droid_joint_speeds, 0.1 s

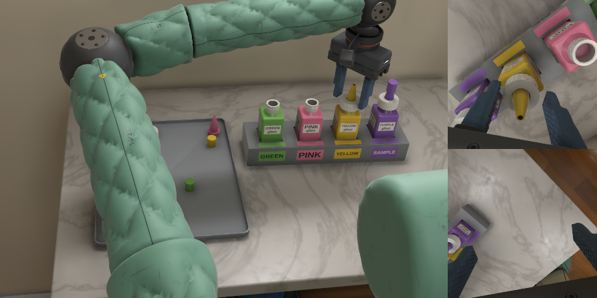R joints 118 46 -96 98 -69 101 -107, 760 -237 281, 0 0 -100, -34 -94 0, 110. L joints 102 30 -89 99 101 -95 -148, 767 28 140, 0 0 -100, 61 79 0, 50. Torso joints 504. Camera -261 214 829, 77 5 -64, 10 -99 4

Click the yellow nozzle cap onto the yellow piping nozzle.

[0.00, 0.00, 0.00, 0.01, 0.00, 0.00, 0.00, 0.00, 0.27, -0.04, 0.04, -0.11, 0.21, -0.16, 1.34, 0.55, 0.002]
